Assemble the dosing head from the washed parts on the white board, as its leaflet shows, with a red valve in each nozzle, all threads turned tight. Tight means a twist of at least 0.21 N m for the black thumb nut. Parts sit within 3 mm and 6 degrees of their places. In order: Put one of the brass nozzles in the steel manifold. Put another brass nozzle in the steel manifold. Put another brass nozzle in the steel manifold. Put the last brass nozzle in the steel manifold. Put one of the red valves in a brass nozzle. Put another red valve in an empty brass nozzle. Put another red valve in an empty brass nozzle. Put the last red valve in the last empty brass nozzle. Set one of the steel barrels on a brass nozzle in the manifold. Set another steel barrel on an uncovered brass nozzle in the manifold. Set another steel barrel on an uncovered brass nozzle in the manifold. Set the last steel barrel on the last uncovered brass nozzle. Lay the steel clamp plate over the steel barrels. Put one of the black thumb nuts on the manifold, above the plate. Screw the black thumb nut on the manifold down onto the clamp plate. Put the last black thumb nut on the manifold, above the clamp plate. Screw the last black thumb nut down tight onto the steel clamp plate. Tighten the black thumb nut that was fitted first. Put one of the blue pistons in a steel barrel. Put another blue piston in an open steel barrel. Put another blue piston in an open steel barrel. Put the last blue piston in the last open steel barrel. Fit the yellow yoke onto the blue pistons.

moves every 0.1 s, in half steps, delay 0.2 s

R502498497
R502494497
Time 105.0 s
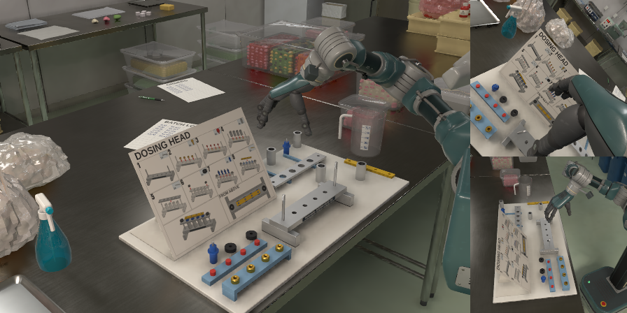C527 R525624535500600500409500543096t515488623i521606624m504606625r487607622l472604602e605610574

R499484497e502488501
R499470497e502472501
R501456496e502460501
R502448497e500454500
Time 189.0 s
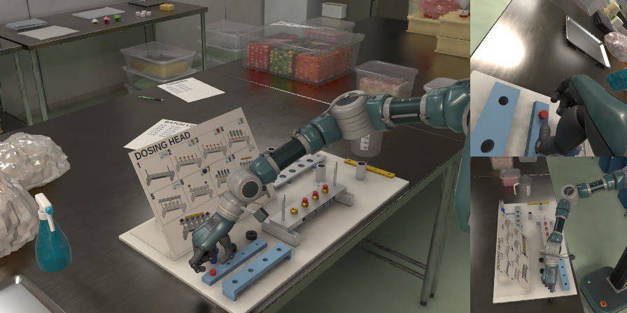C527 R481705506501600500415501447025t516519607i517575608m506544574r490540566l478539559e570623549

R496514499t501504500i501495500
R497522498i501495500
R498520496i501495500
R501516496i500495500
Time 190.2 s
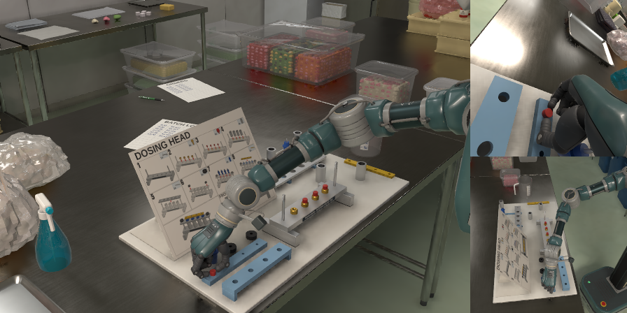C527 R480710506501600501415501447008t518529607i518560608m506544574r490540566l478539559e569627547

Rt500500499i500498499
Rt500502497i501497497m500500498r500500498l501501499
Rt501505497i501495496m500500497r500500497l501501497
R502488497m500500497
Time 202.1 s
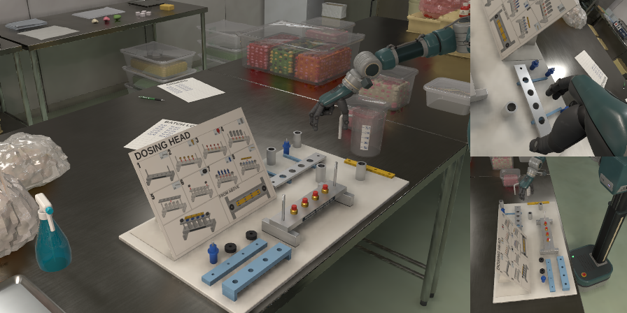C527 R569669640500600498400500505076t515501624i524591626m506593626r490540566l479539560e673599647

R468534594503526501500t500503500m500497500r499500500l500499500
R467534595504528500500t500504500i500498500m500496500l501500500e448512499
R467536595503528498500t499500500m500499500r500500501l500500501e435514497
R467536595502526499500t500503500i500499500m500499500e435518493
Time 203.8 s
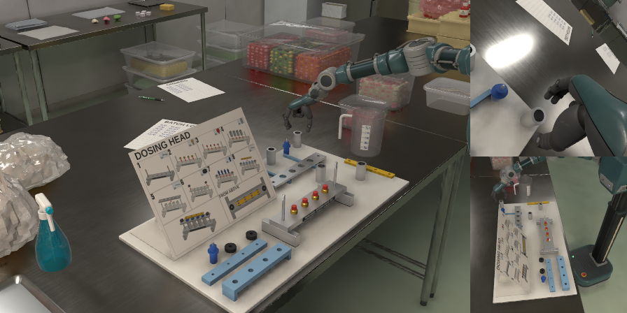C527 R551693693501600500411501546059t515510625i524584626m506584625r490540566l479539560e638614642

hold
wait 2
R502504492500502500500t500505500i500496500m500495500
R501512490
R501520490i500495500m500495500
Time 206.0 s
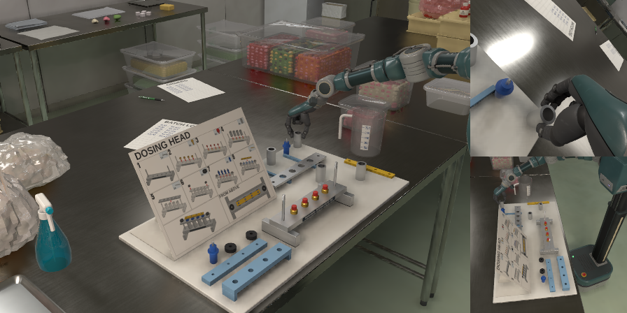C527 R551700693501600499412501547025t515525624i524565626m506565625r490540564l479539558e636619640

R501494495r500500497l500500498
R501484495t502516496r500500497l500500498
R503468493
R501450483t502518495i499490497r500501497l500501498
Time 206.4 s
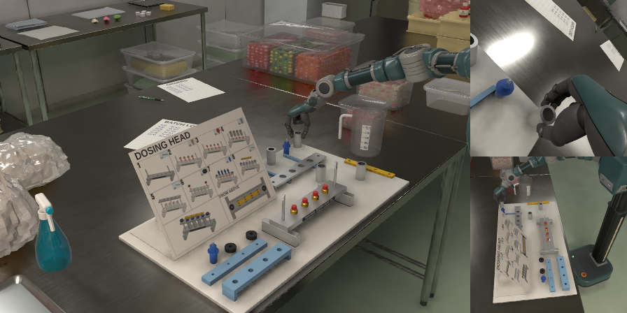C527 R551700692502600499412502547024t515525624i524565626m506564625r490540560l479540555e636619640

R500440465501498502500l500501498e526452519
R496444432500494500500t502520495i499489497m499492497
R493452404500492500500t503522494i498487497m499491497r499501499l500501499
R491464386500490500500t503522493i498486496l500501499
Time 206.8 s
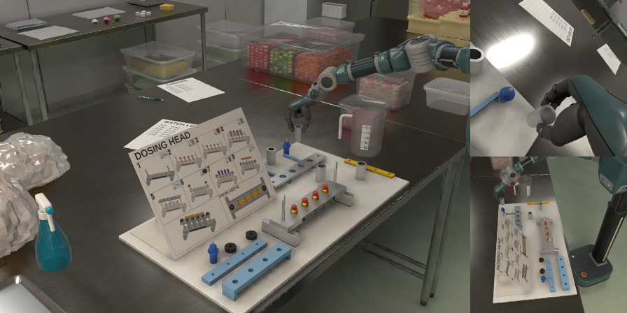C527 R551691688501600500411501546024t515525624i524565626m506564625r490541557l478541552e640612643

R492472383500490500500m500492497
R494480382499488498500r500501499
R494482382499488498500e505484501
R498482382498488501500e498486501
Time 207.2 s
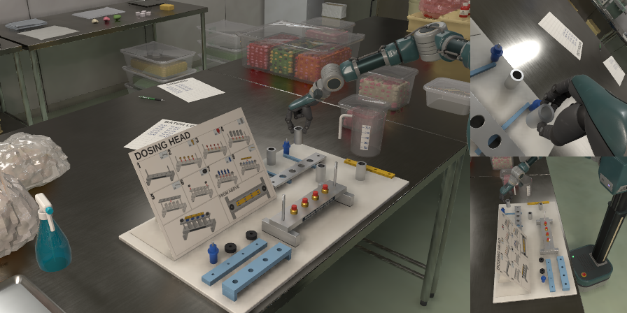C527 R549684667501600500408501540022t515527624i525565626m506563625r490542557l478542551e646604646

R503482381498488501500
R510482382499488498500
R513482382499486498500
R515482383500486500500
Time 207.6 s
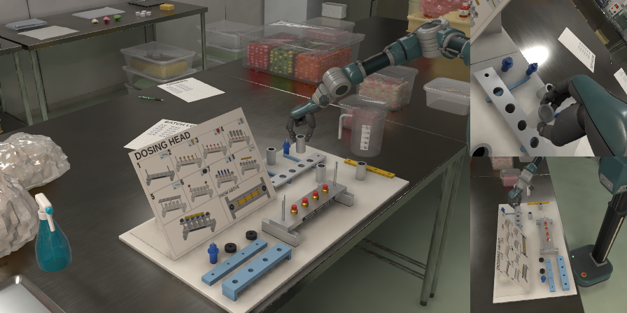C527 R548681643501600500405501532022t515527624i525565626m506563625r490542556l478542551e647601646

R521484384500488500500t504521494i496485495r500501500e492500498
R526482386500488500500e489498497
R529482386497488499500e486500497
R532484387497488499500e484504496
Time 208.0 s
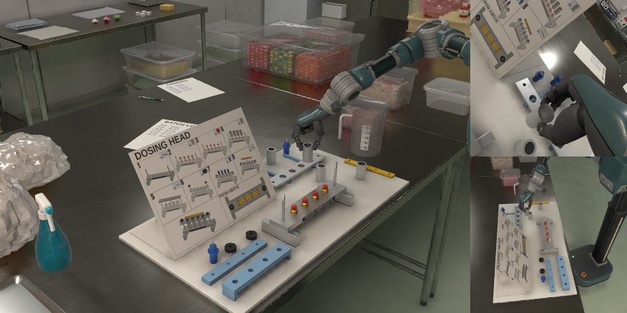C527 R551678620501600501403501523022t515526624i524566626m506563625r490543556l478542551e647601646

R533486389500490500500e475504494
R529490398500492500500
R524496413500494500500
R516508441499496498500
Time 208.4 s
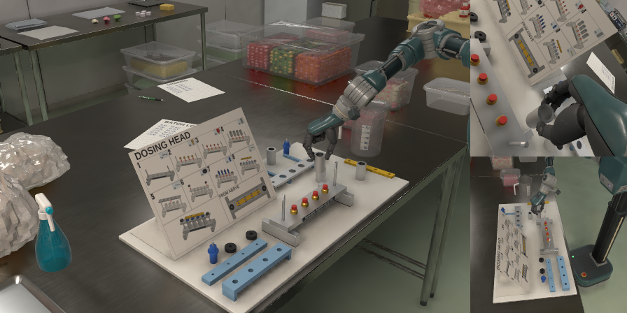C527 R558676598501600500401501516023t516526624i524566626m506562625r490543556l478542551e643602645

R511516468
R504512488
hold
R501498497
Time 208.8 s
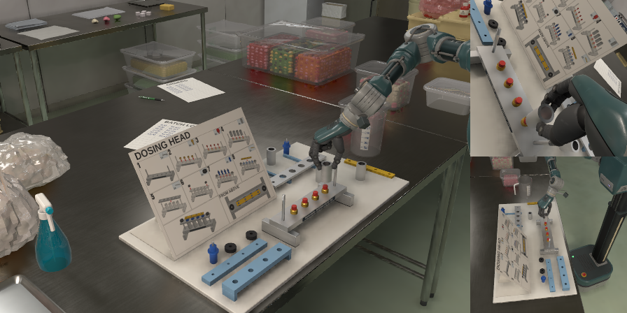C527 R560678587501600500401501514023t516526624i524566626m506562625r490543556l478542551e638604644

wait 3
R502500499
R500502500t501521494m500494498
hold
hold
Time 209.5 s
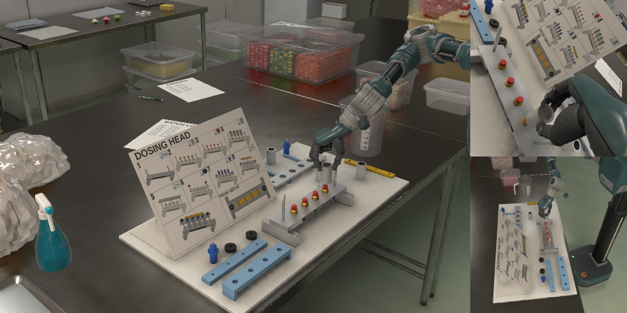C527 R560678587502600500401502513023t516526624i524566626m506562625r490543556l478542551e638605643

hold
R502500496499500503500
R503504498498500504500
R503508498496500505500
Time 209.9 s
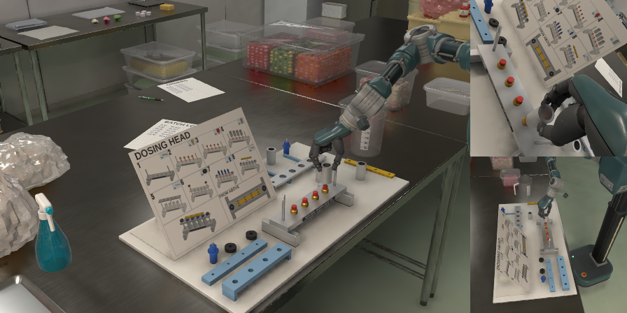C527 R560678588501600500401501513023t514526624i524565626m505563625r490543556l478542551e638605643

R503508498494500506500
R503508498
R502508499497500502500
R501510497
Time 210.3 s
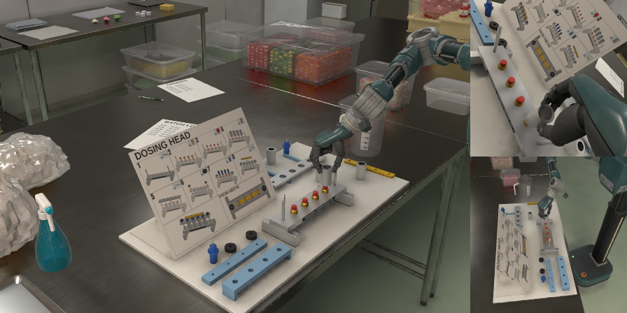C527 R560680588498600497401498513023t514526624i524565626m505563625r490543556l478542551e640607644

R501510497
R501508497
R501508497
R501508497
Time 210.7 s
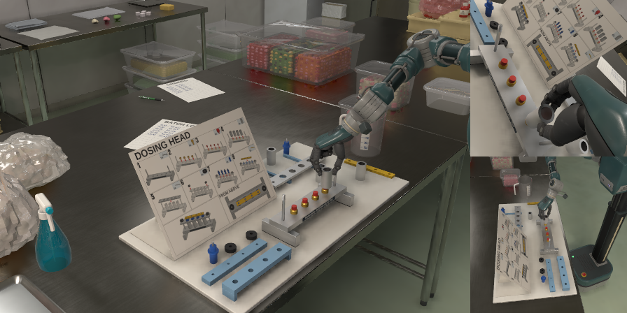C527 R561682588498600496401498513023t514526624i524565626m505563625r490543556l478542551e641609644

R501510497t504521494i498484495
R501510497
R502510496
R501508497
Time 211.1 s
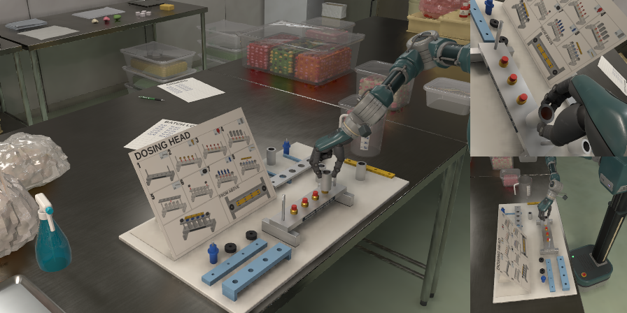C527 R560685588498600496401498513023t515526624i524565626m505562625r490543556l478542551e641610644

R501508497e497500499
R501506497e497498499
hold
hold
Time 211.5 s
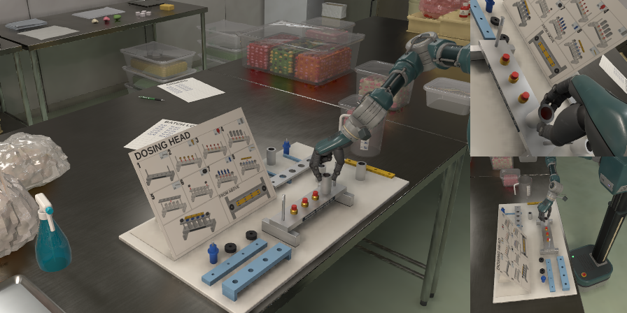C527 R561687588498600496401498513023t515526624i524565626m505562625r490543556l478542551e641611643

hold
R501500497t502516496i498488496m500495498
Rt501506499i499496499m500498499
R501500497t500499500i500501500m500501500
Rt500499500i500502500m500502500
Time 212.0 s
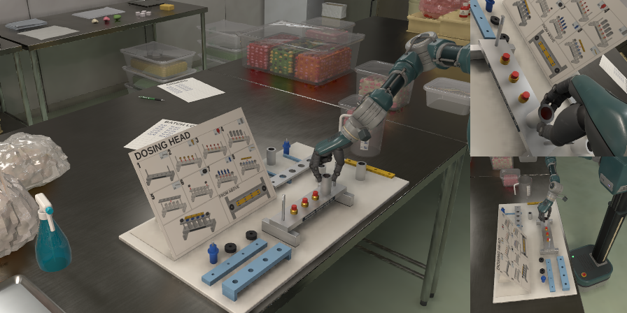C527 R560687588498600496401498513023t515526624i524565626m505562625r490543556l478542551e640611643

Rt500499500i500502500m500502500
Rt500498500i500502500m500502500
Rt500495500i500506500m500507500r500499501l500499501
R501494497t500490500i499510499m500512500r500500503
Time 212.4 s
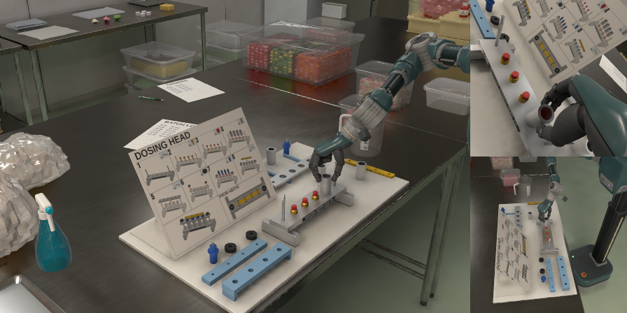C527 R560687588497600496401498513027t515524625i524568626m505565625r490543556l478542551e640611643

R501478497t500487500i499514499m501516500r500498506l501498505
R502462499i499511499m501513500r500499504l501499504
R509458506r500497504
R518464515i500502500r500498503l501499503
